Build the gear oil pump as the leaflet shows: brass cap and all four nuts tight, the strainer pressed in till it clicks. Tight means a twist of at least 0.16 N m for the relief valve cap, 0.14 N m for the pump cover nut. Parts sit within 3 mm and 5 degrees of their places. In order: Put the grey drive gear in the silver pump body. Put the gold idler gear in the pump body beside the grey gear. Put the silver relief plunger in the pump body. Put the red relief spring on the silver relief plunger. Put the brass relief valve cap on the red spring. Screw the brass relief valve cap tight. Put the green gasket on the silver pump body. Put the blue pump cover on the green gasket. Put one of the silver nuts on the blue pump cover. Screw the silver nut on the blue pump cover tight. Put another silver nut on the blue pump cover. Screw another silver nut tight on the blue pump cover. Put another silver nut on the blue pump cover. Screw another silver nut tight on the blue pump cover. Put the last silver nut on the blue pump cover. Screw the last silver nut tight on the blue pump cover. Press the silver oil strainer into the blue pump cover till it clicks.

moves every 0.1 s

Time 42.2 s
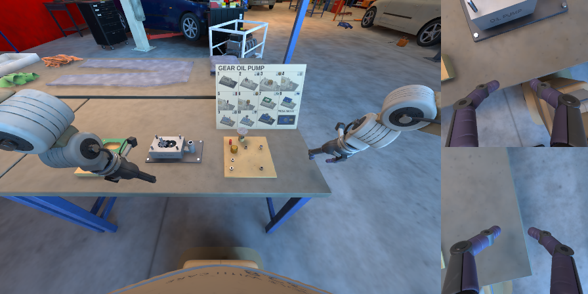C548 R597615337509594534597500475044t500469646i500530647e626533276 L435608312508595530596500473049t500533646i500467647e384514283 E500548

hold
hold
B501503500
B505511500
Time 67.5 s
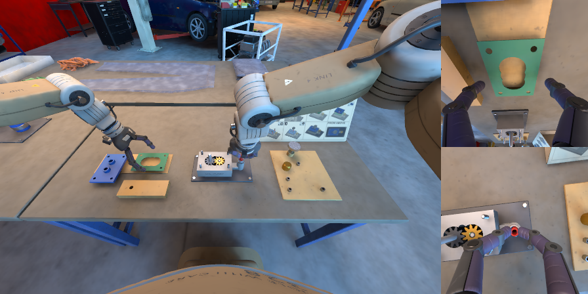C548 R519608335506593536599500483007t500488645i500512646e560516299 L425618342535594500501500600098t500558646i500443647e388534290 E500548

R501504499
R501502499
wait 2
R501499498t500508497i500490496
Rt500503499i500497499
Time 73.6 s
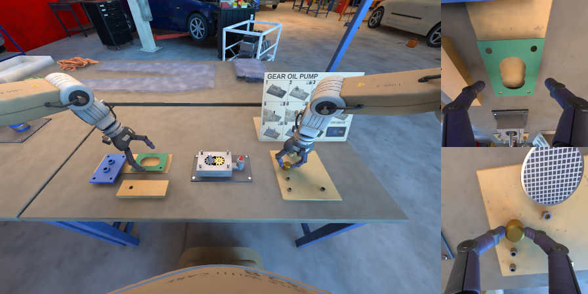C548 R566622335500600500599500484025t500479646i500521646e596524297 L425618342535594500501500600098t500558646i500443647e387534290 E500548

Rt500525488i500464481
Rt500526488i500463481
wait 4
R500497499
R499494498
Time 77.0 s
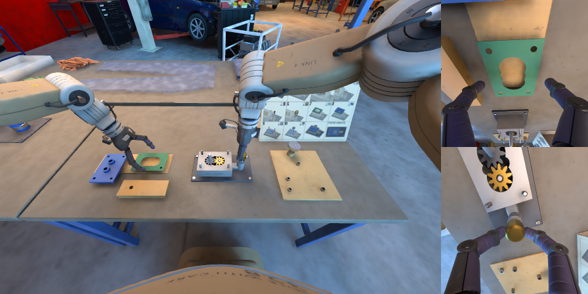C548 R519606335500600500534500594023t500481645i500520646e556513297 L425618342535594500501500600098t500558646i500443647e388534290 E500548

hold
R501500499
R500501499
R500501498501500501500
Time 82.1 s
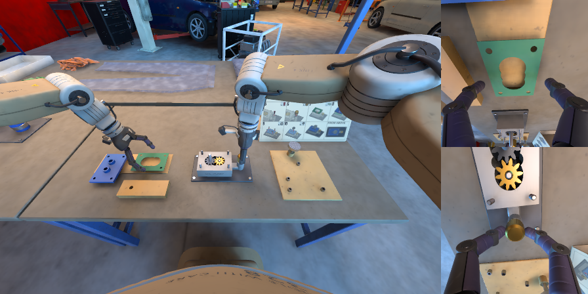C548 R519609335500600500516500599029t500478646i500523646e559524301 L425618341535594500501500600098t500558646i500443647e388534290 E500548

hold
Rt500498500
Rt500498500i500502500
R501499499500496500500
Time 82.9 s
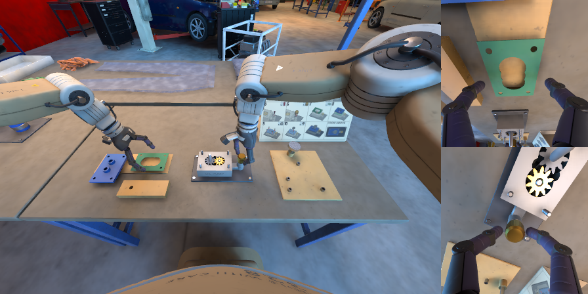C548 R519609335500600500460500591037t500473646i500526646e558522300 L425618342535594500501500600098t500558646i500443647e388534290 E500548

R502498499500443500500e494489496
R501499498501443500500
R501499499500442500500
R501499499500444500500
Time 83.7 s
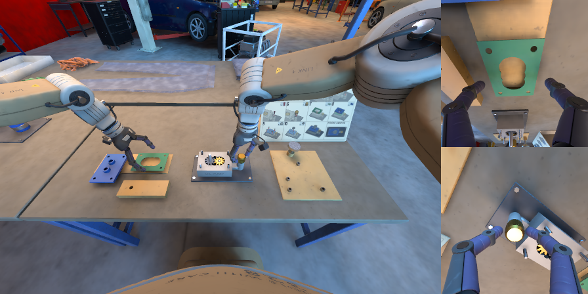C548 R519609335500600500423500436037t500473646i500526646e556516298 L425618342535594500501500600098t500558646i500443647e388534290 E500548

R501499498500443500500e497502500
R501499498500443500500e499501500
R501499499500442500500e498502500
R501499499500443500500e497502500
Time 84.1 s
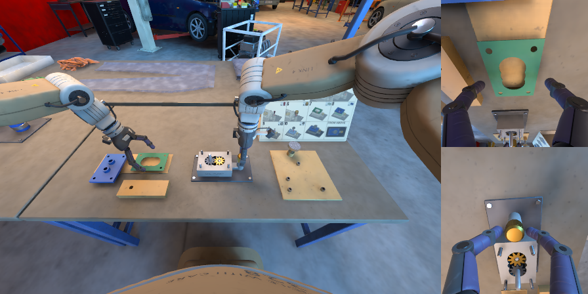C548 R519609335500600500500500400037t500473646i500526646e556516298 L425618342535594500501500600098t500558646i500443647e388534290 E500548

R501498499500443500500e497502500
R502498498501443500500e498501500
R502499498501443500500e498501500
R501499499500447500500e497502500
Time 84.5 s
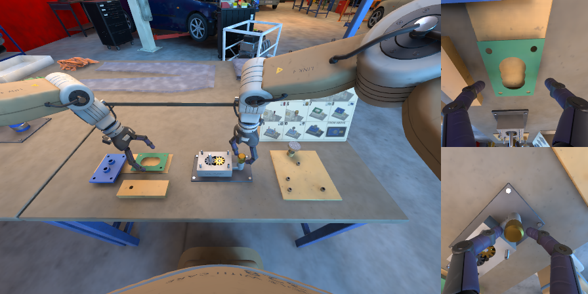C548 R519609335500600500569500428037t500473646i500526646e556515298 L425618342535594500501500600098t500558646i500443647e388534290 E500548

R501499499500468500500
hold
hold
hold
Rt500504500i500496500
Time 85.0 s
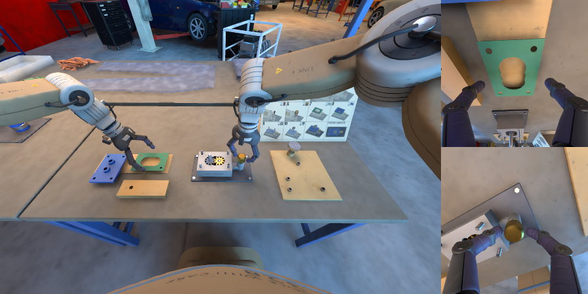C548 R519609335500600500587500450037t500473646i500526646e556515298 L425618342535594500501500600098t500558646i500443647e388534290 E500548

hold
Rt500504500i500496500
Rt500504500i500496500
Rt500499500i500496500
Ri500496500
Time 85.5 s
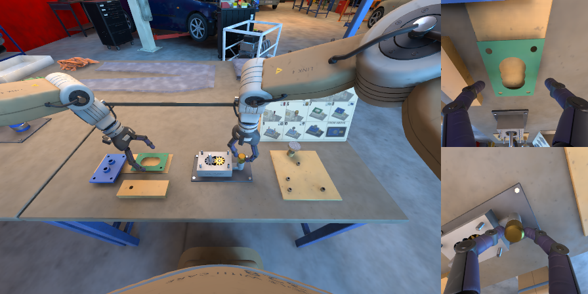C548 R519609335500600500587500450029t500476646i500522647e556515298 L425618342535594500501500600098t500558646i500443647e388534290 E500548

R501498498500512500500t500505499i500493498
R500498499500535500500t500517494i500478491
R501499499500552500500t500526489i500466482
R501500499500558500500t500525489i500463480
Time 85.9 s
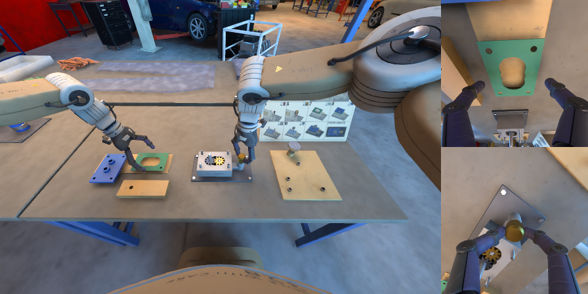C548 R519609335500600500546500411024t500480645i500520646e557518299 L425618342535594500501500600098t500558646i500443647e388534290 E500548

R501499498500557500500t500525489i500463480
R501499498501557500500
R501499498500557500500e499509502
R501499499500558500500e497502500
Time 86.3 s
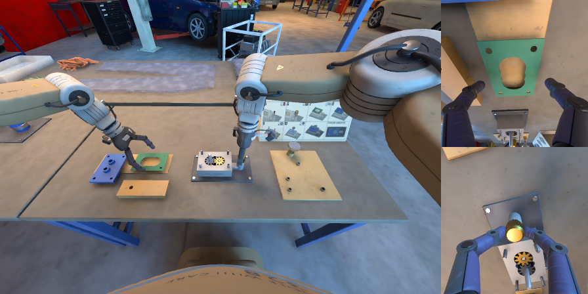C548 R519609335500600500471500404023t500480645i500520646e558523300 L425618342535594500501500600098t500558646i500443647e388534290 E500548

R501499499500556500500e496499499
R501499499500557500500e498501500
R501499499500558500500e497502500
R501499499500558500500e498502500
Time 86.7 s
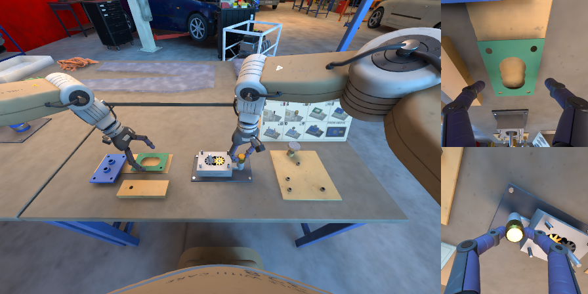C548 R519610335500600500405500470023t500480645i500520646e558522300 L425618342535594500501500600098t500558646i500443647e388534290 E500548

R501499499501557500500e498502500
R501499499501557500500e498502500
R502499499500557500500e498501500
R502499499500558501500e498501500
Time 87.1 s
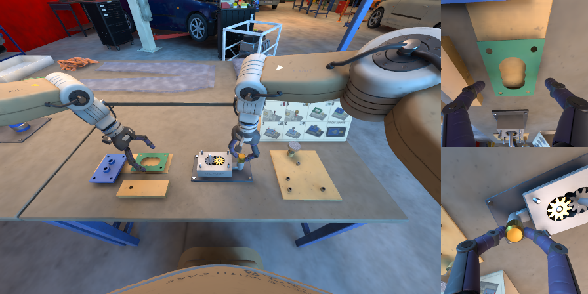C548 R519609335500600500410500543023t500480645i500520646e558522300 L425618342535594500501500600098t500558646i500443647e388534290 E500548

R502499499500558500500e498501500
R502499499500558500500e497503500
R502499499500556500500e499505501
R502499499500558500500
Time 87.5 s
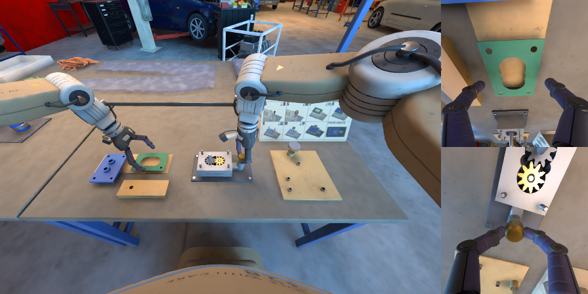C548 R519610335500600500475500597023t500480645i500520646e558523301 L425618342535594500501500600098t500558646i500443647e388534290 E500548

R502499499500545500500
R502499499500521500500
hold
hold
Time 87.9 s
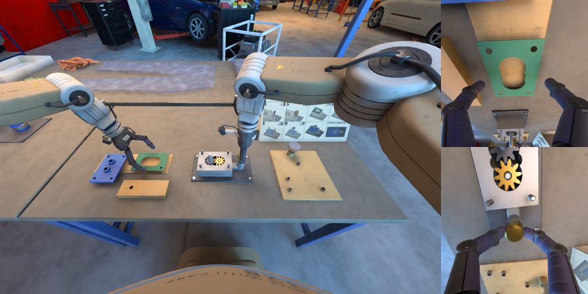C548 R519610336500600500516500599025t500479645i500520646e558526301 L425618342535594500501500600098t500558646i500443647e388534290 E500548

Rt500519492i500471487
Rt500507498i500490497
Rt500499500i500501500
Rt500497500i500503500
R502499498t500496500i500505500
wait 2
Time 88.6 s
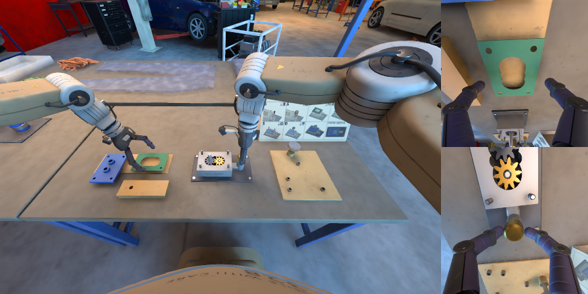C548 R519610336500600500516500599033t500475646i500524646e558525301 L425618342535594500501500600098t500558646i500443647e388534290 E500548

Ri500502500
R500499498501496500500t500499500i500502500
R501499498501476500500
R502498498500454500500t500499500e496489497
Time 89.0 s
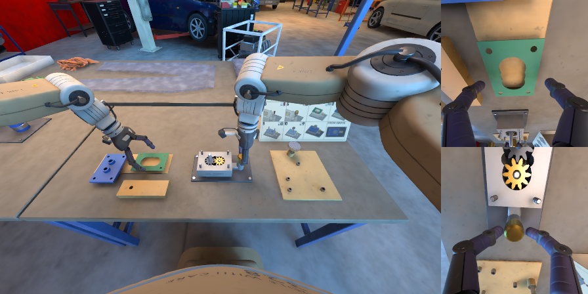C548 R519610335500600501500499600036t500474646i500526646e559525301 L425618342535594500501500600098t500558646i500443647e388534290 E500548

R501498498500445500500
R501498498500443500500
R501499499500443500500
R501499499500444500500
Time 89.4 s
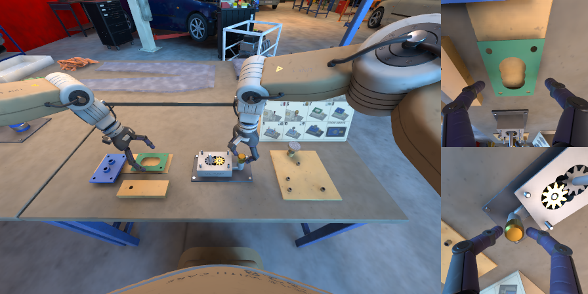C548 R519610335500600500418500557037t500473646i500526646e557519300 L425618342535594500501500600098t500558646i500443647e388534290 E500548

R501499498500442500500
R501498498500443500500
R502498499500443500500e496496498
R502499499500444500500e499501500
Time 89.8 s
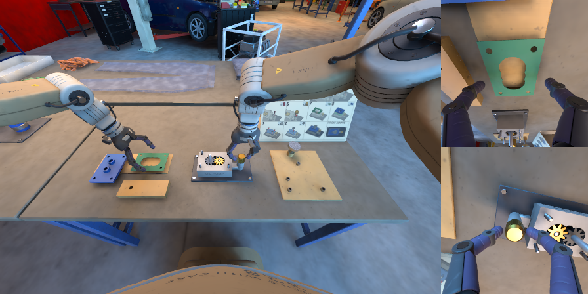C548 R519609335500600500401500484037t500473646i500526646e556516298 L425618342535594500501500600098t500558646i500443647e388534290 E500548

R501499499500444500500e498504501
R501499498500442500500
R501499498500444500500e495500499
R501499498500442500500e497503500
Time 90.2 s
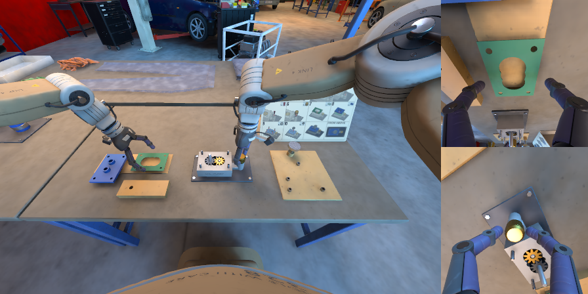C548 R519610335500600500458500409037t500473646i500526646e556515298 L425618342535594500501500600098t500558646i500443647e388534290 E500548

R501499499500443500500e497505501
R501498499501444500500e498503501
R501498498501443500500e497501500
R502499498500443500500e498502500
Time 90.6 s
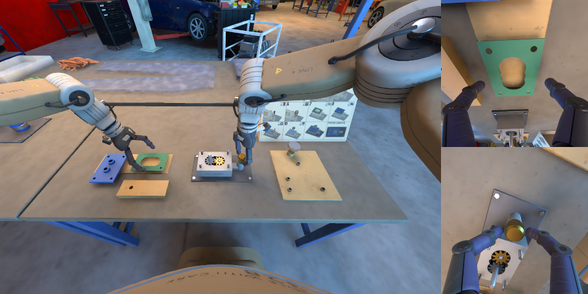C548 R519610335500600500542500409037t500473646i500526646e556516298 L425618342535594500501500600098t500558646i500443647e388534290 E500548

R502499499500443500500e497502500
R501499499500447500500e497502500
R501499498500467500500
hold
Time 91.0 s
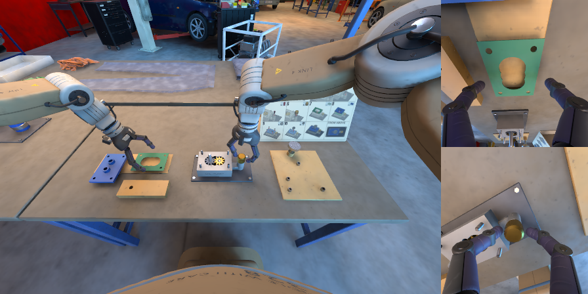C548 R519610335500600500587500450037t500473646i500526646e556515298 L425618342535594500501500600098t500558646i500443647e388534290 E500548

hold
R501498499
Rt500504500i500496500
hold
hold
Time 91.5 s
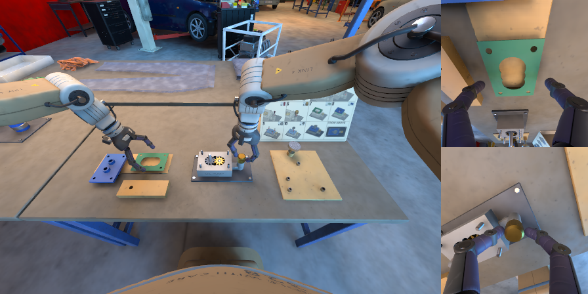C548 R519609335500600500587500450031t500476646i500524646e556515298 L425618342535594500501500600098t500558646i500443647e388534290 E500548

Rt500504500i500496500
Rt500499500i500496500
hold
Rt500505499i500493498
Rt500516495i500479492
Rt500520493i500474488
hold
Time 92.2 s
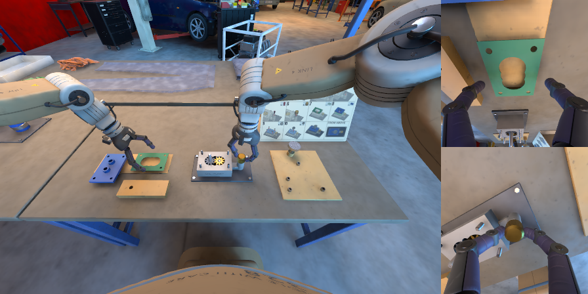C548 R519609335500600500587500450025t500479645i500520646e556515298 L425618342535594500501500600098t500558646i500443647e388534290 E500548

R501499498500503500500t500519493i500473488
R501499499500523500500
R501499499500546500500
R501499498501556500500t500519492i500471487
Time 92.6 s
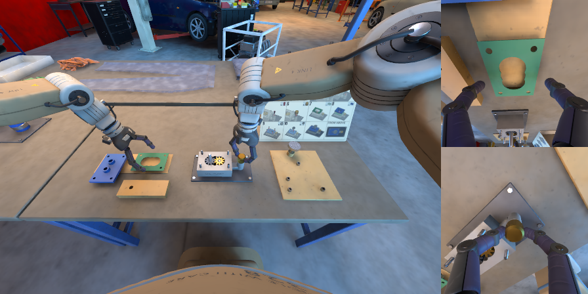C548 R519610335500600500572500431024t500479645i500520646e556518299 L425618342535594500501500600098t500558646i500443647e388534290 E500548

R501499498501557500500t500522490i500467484
R501499499500557501500t500524489i500464482
R501499499500558501500t500525488i500463480
R501499499500558500500e497506501
